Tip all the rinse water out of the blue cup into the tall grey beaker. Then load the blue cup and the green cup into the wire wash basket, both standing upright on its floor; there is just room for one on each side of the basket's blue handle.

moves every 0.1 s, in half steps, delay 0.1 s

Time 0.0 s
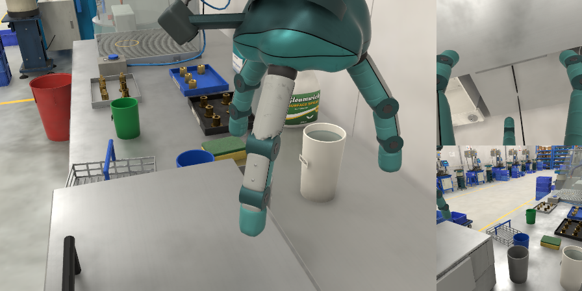C530 R517548325500600500548500588148t500416653i573542653m427542653e461502352

hold
R504502505498500496500t500506500i495497500m505497500
R513504510497502493500t500512500i490494500m510494500
R526508521496504484500i490494500m510494500
R541512537494508474500t500509500i491495500m509495500
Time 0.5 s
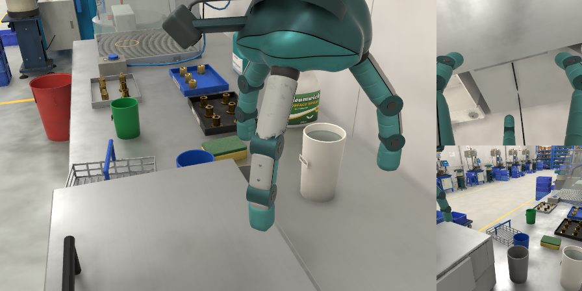C530 R520549327506600498549499587131t500426653i564537653m436537653e461503354

R549516551493512468500t500506500i491495500m509495500
R553518558496514465500t500505500i491495500m509495500
R549516564502516464500t500505500i497498500m503498500
R544516568509518466500t500507500i497498500m503498500
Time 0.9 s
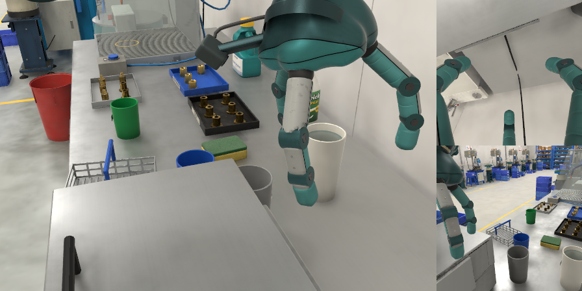C530 R532553339530595494556488582113t500433653i555532653m445532653e460509361

R539516566514520470500t500501500i499500500m501500500
R532516567516520472500t500504501i488493500m512493500
R527514565520522474500t500499500i499499500m501499500
R523512564521522478500t500504500i499500500m501500500
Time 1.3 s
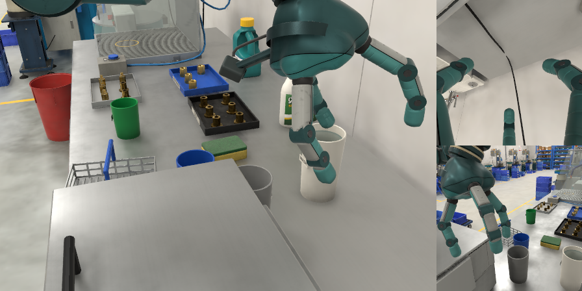C530 R539556354549587498563466570100t500437653i548528653m452528653e458514367

R518510564525524481500t500511499i491495499m509495499
R513512562525524483500t500503499i502501499m498501499
R510512559527524487500
R505512559528526488500
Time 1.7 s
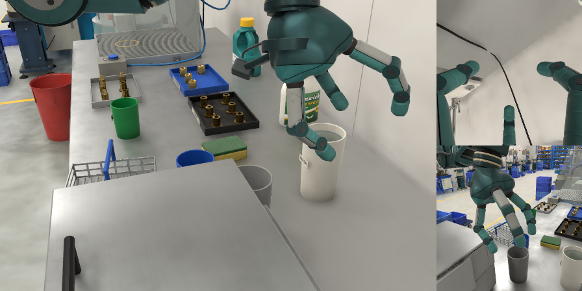C530 R543558366558581503568449553094t500443652i547527652m453527652e457516370

R502510558527526493500i503502500m497502500
R498512557528526495500
R497512555527526497500
R492512553528526499500
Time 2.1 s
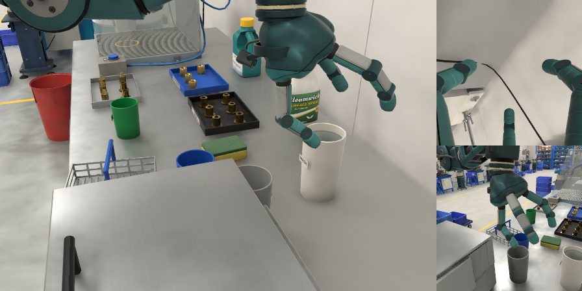C530 R543561380564577507574437523104t500440652i552530652m448530652e455519374

R488510555529526501500
R484514554528526505500
R481514553527526508500
R479516552525526509500
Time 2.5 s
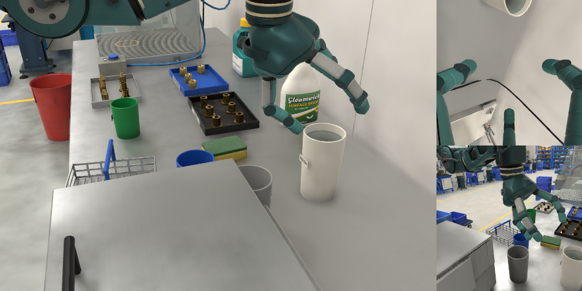C530 R540563390563577509577436498104t500440652i552530652m448530652e453521376

R474516552524526511500
R471516551525526513500
R466518553524526516500
R461520553521526519500
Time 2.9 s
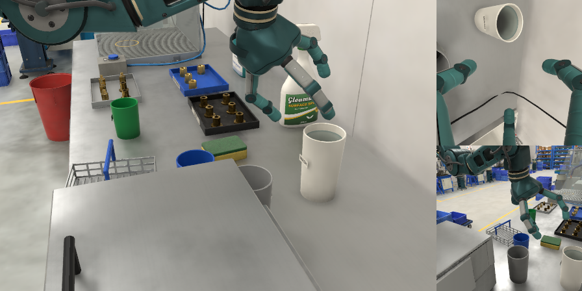C530 R534567401558580511579446472104t500440652i552530652m448530652e451523378

R456522551520524522500
R452524551519524525500
R444528552515524526500
R439530552512522528500
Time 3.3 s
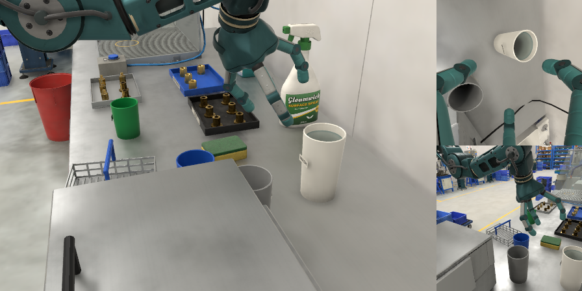C530 R523573414545589513579468448104t500440652i552530652m448530652e448527382

R431536548509520531500
R426540546507520532500
R419548540501518534500
R415554531495516535500
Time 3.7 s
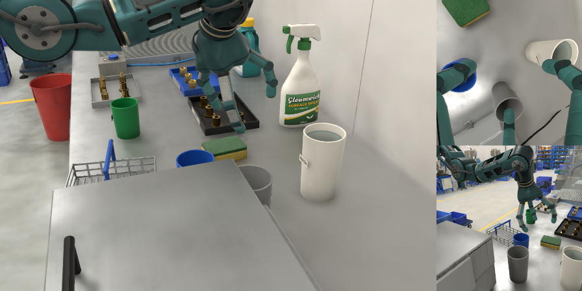C530 R506582424525596511576488436104t500440652i552530652m448530652e443532386

R418556517492512534500
R429554506493508529500
R448544496493506520500
R468530492495504513500
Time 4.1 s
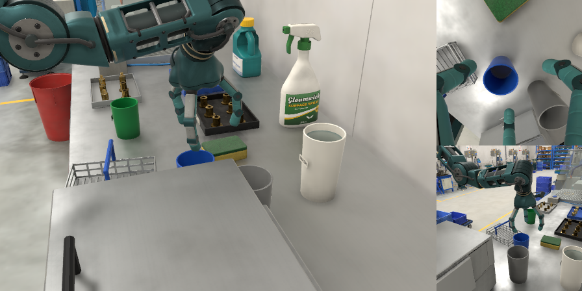C530 R491593425505600504572500430104t500440652i552530652m448530652e439536388

R482516494497502508500
hold
hold
R502502499t500502500i499500500m501500500
R502512495t500506500i495497500m505497500
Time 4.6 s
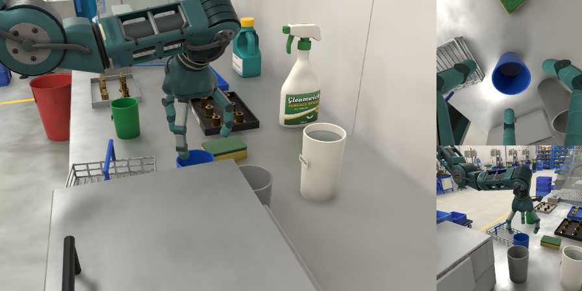C530 R488595424501600503571501430104t500440652i552530652m448530652e438536387

R504524490
R503536492t500503500
R503542497t500501500i495497500m505497500
R501540497
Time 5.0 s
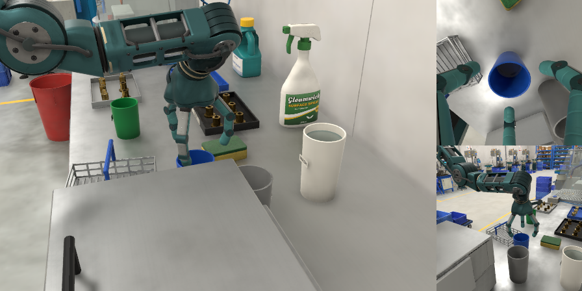C530 R489600423501600503571501430094t500446652i548528652m452528652e439535387

R502532499t500504500i496497500m504497500
R500522500t500505500i496497500m501500500
R500514500t500505500i496497500
R500508500t500505500i496498500
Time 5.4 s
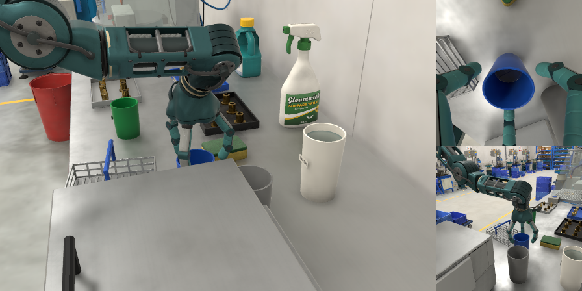C530 R489607423501600503571501430085t500449652i543525652m456526652e441534387

Rt500505500i496498500
Rt500505500i496498500
Rt500505500i496498500
Rt500505500i496498500
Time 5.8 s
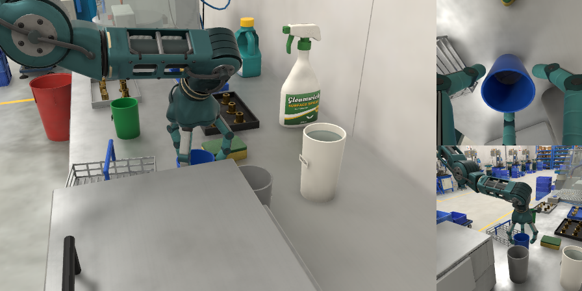C530 R489608423501600503571501430078t500454652i539522652m455526652e441533387

Rt500505500i496498500
Rt500505500i496498500
Rt500505500i496498500
R500498500t500499500i496498500
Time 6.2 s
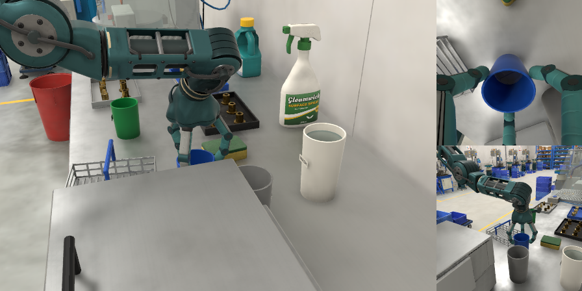C530 R489608423501600503571501430071t500461652i534520652m455526652e441534387

R500488500t500501500i499500500m501499500
R500474500500502500500t500505499i494497499m508496500
R500456500498510496500t500511498i490494497m513492499
R502440499496522495500t500513497i486492496m516490498
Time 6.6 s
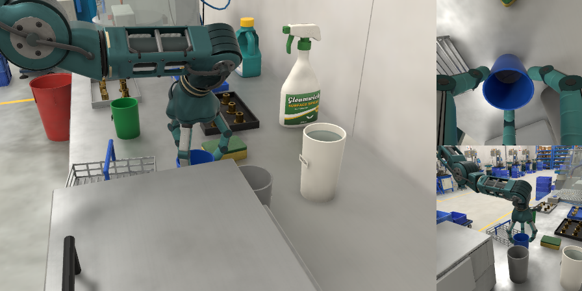C530 R489604423502600503570501429069t500461652i533519653m456526652e438536387

R504426498495530493500t500512497
R506420498496532491500
R510422494495532489500i488493496
R518424490498534490500
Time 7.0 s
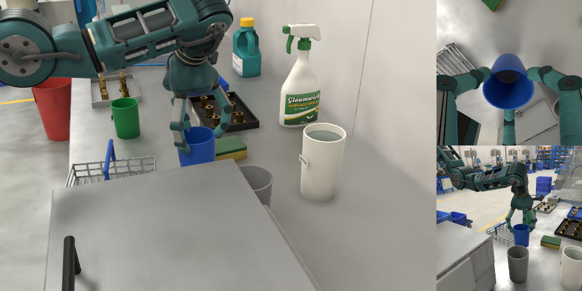C530 R490588422508600499553495415067t500462652i532518652m456525653e434540386

R524424485498534490500
R528426479499534487500
R534434468497532488500
R540442455497532488500
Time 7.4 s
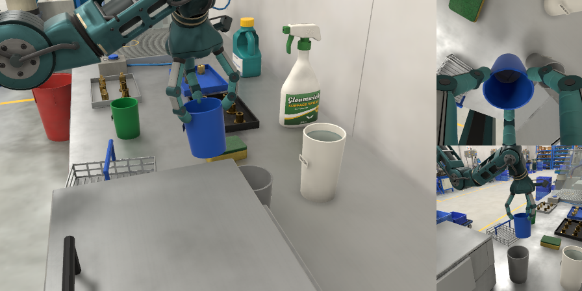C530 R496573418516599495530490405067t500462652i532518652m456525653e435539385

R547458441496534491500
R550476433496534491500m515490497
R554494432495534489500m515490497
R555508436496532486500m514490497
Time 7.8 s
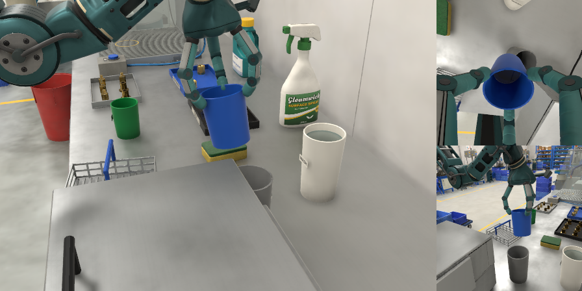C530 R506565405520597488505486401067t500462652i532518652m456525652e439537380

R555518440498532486500m514490497
R552524443500532485500m514490497
R545528451501528487500m514490498
R537530459501524487500m514490498
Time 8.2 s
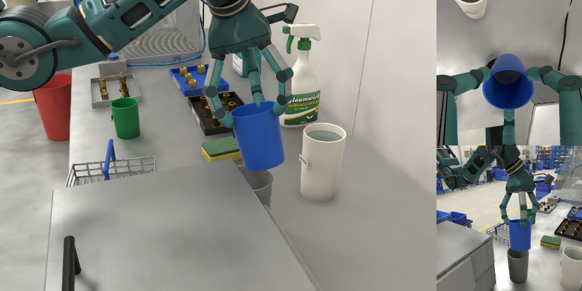C530 R518569393526595481479487403067t500462652i532518652m456525652e440538376

R527524471500516489500m514490498
R516514482500510494500m514489498
R508504492m514489498
Rm514489498
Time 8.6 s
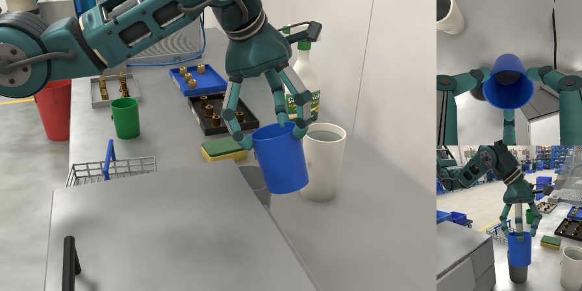C530 R523573387529593479469488406067t500462652i532518652m456525652e439538374

Rm514489497
R498500501m514489497
Rm514489498
Rm514489498
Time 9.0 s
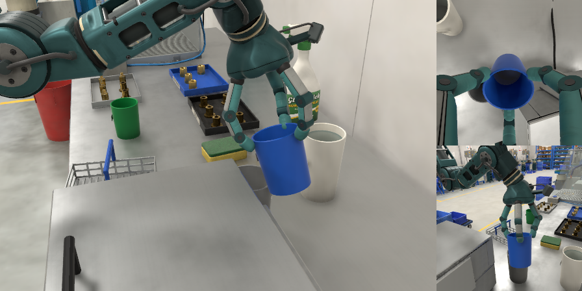C530 R524573387529593479468488406067t500462652i532518652m456525652e439538374

R499502503498500496500m514489498
R499510503493496494500m514489498
R496516502487490490500m514488497
R493520503480486484500m514488497
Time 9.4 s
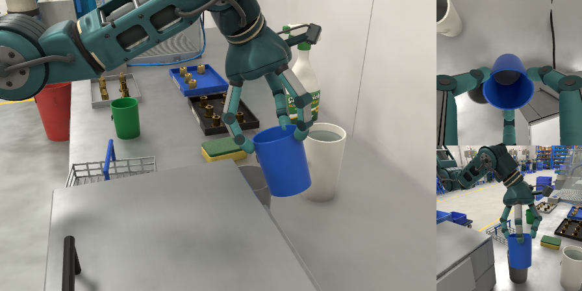C530 R524575387532592476470486406067t500462652i532518652m456525652e437540375

R492518506474484480500m513488498
R490512506472484479500m513488498
R490508506472486479500m513488498
R488508507473486481500m513488498
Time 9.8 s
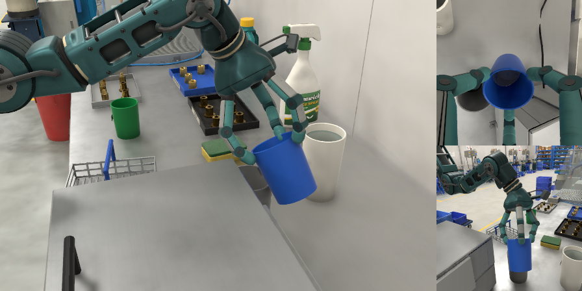C530 R523578388546582466477475406067t500462652i532518652m456525652e430545377

R489508509470488480500m513488498
R489508511470488480500i489493497m513488498
R487508510470490480500m513488498
R487508510470492480500m513488498
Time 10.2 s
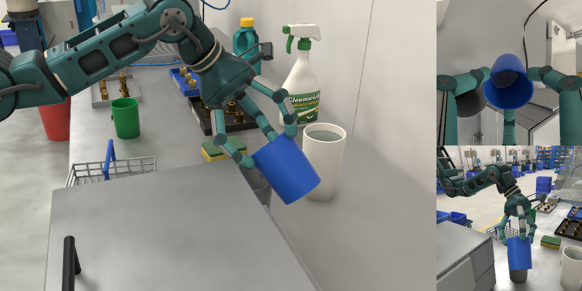C530 R521579389562564454481456412067t500462652i532518652m456525652e419551380

R489508509472494479500m513488497
R490510506475496478500m513488497
R490508506477498477500m513488497
R490508506479500476500m513488498
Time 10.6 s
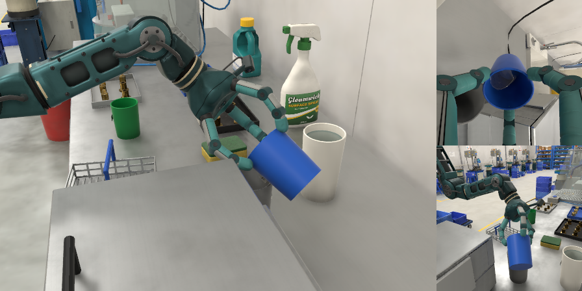C530 R519580391572546447477444420067t500462652i532518652m456525652e413554381

R490506508480500474500m513488498
R490506508480500474500m513488498
R490506506478500474500m513487498
R490504506478500474500i489493497m513487498
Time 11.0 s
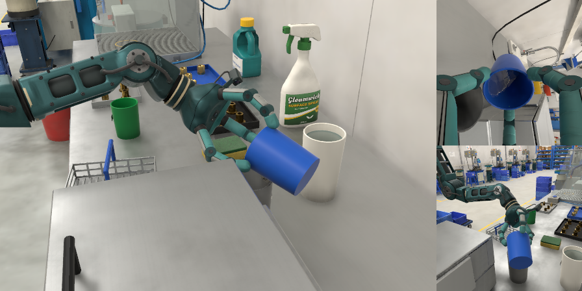C530 R517581392578520441464437431067t500462652i532518652m456525652e407556381

R490506506481500475500i489493497m513487498
R492506508481500475500i490493497m513487498
R492504506481500475500m513487497
R492502508482500477500m513487497
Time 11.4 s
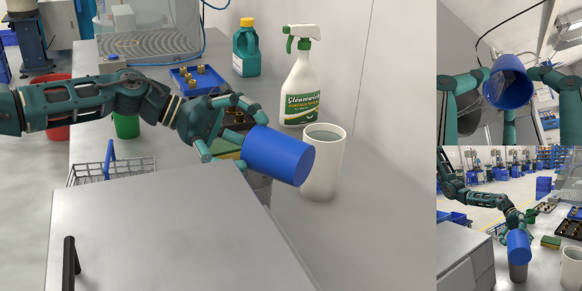C530 R515582393580497440452436440067t500462652i532518652m456525652e407556383

R493502505483500481500m513487497
R493502505486500482500i490493497m513487498
R495502504489498485500i490493497m513487498
R497500503491498489500i490493497m513487498
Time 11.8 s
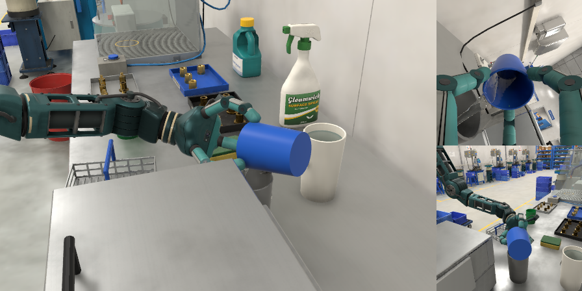C530 R513582395578479442444437447067t500462652i532518652m456525652e409554386

R498500501i490493497m513487498
R498500501i490493497m513487498
Ri490493497m513487498
Ri490493497m513487498
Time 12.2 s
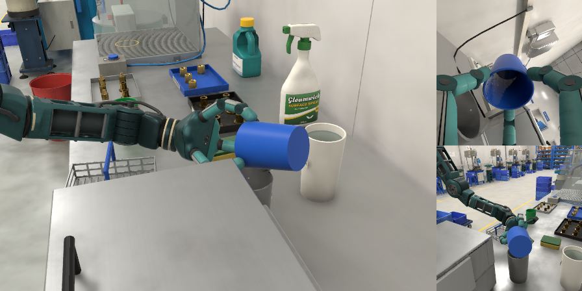C530 R513582395578474443442437448067t500462652i532518652m456525652e410554386

Ri490493497m513487498
Rt500512496i490493497m513487497
Ri490493497m513487497
Rt500511497i490493497m513486497
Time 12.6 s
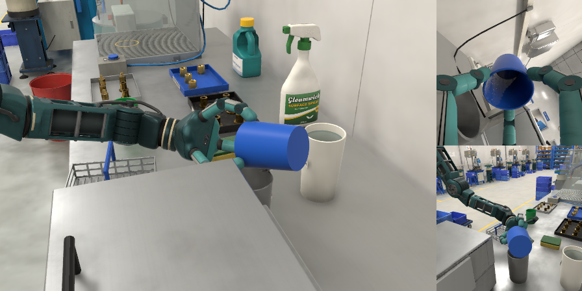C530 R513582395578475443442437448067t500462652i532518652m456525652e410554386

R500500500499500498500i490493497m513487497
Ri490493497m513487497
Ri490493497m513487497
Ri491493497m512487498
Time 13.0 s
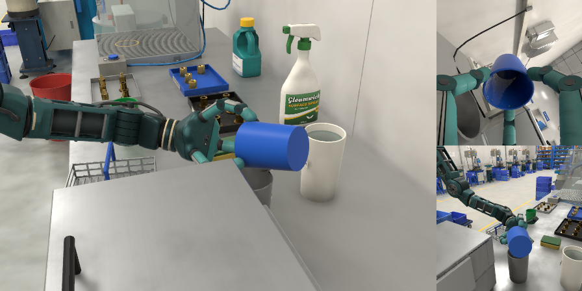C530 R513582395578474443441437449067t500462652i532518652m456525652e410553387

R500498500501500502500i491494497m512487498
R502498499504502505500i491494497m513487498
R503498497508502510500t500512497i491494497m513486497
R505498496511500515500i491494497m513486497
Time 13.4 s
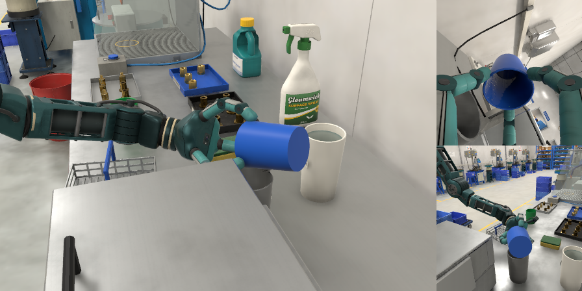C530 R513582395578476442442437448067t500462652i532518652m456525652e410554386

R504498494514500518500i491494497m513486497
R505496496517500519500t500511497i491494497m513486497
R507496495517500521500i491494497m512486497
R508496494518500523500i491494497m512486497
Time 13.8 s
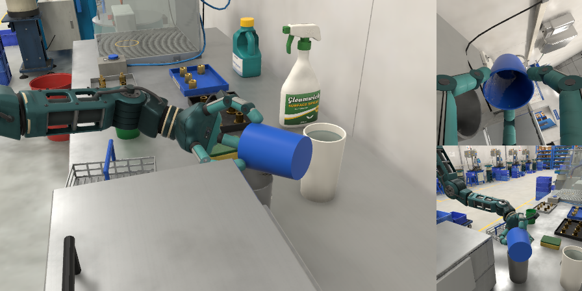C530 R514582394580494440451436441067t500462652i532518652m456525652e407556383

R508494494519502525500i491494497m512486497
R507492495520500526500i491494497m512486497
R501480497524500527500i491494497m512486497
R490466502526502526500i491494497m512486497
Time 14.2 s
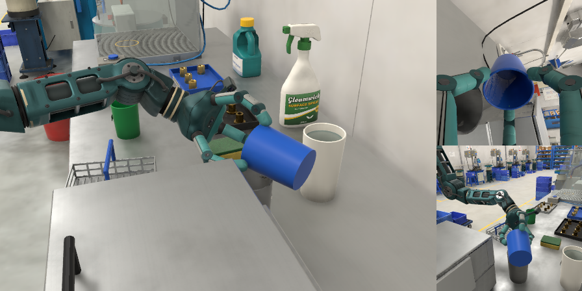C530 R516581393579515440461437433067t500462652i532518652m456525652e407556382

R472454512528502525500i491494498m512486498
R452448520529504523500i491494498m512486498
R434452528529506523500i491494498m512486498
R422462531529506523500t500512497i491494497m513486497
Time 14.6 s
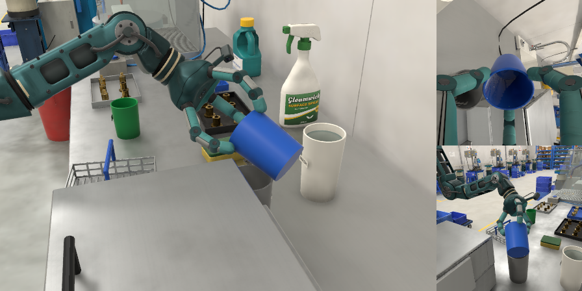C530 R508572396572544446472447420067t500462652i532518652m456525652e407556381

R416472533529508523500i491494497m513486497
R414482534529510523500i491494497m513486497
R415488536529510523500i491494497m512486497
R413494534529510523500i491494497m512486497
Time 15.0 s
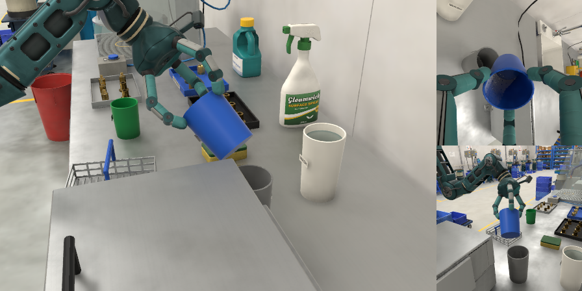C530 R490567403561565455476461411067t500462652i532518652m456525652e404557382

R411498535528512525500i491494497m512486497
R413502534526512526500i492494498m512486498
R413506536526512526500i492494498m512486498
R413510536526514526500i492494498m512486498
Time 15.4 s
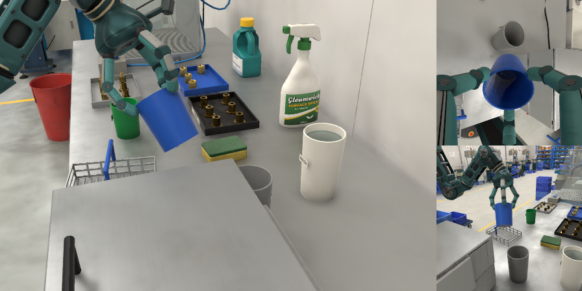C530 R471567411546583467476476406067t500462652i532518652m456525652e401557382

R413512536526514526500i491494497m513486497
R414514534526514526500i491494497m513486497
R414518534524512527500i491494497m513486497
R416522533524512527500i492494498m512486498
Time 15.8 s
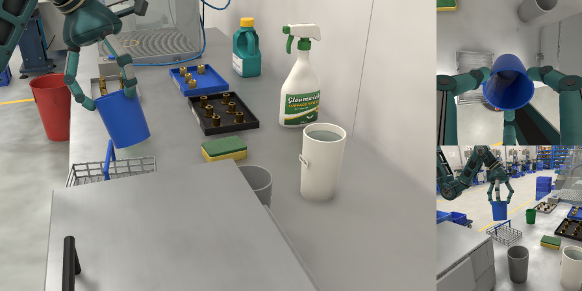C530 R455569418529593479471487405067t500462652i532518652m456525652e397558381

R424526532522512527500i492494498m512486498
R435532527519512525500i492494498m512486498
R452530520517508519500i492494497m513486497
R470522512512506512500i492494497m513486497
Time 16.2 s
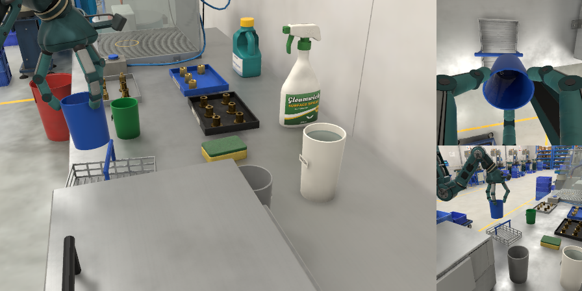C530 R438575425510599492465496406067t500462652i532519652m456525652e391560377

R485512506i492494497m513486497
R494506502502500504500i492494498m512486498
Ri492494498m512486498
Ri492494498m512486498
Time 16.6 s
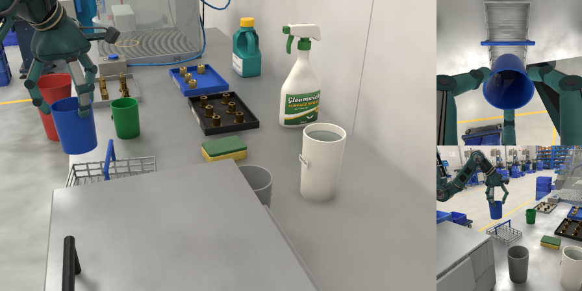C530 R433578427503600498463499407067t500462652i532519652m456525652e389561374

Ri492494498m513486498
R502506499i492494498m513486498
R504518498502500499500i492494498m513486498
R506534498i492494498m513486498
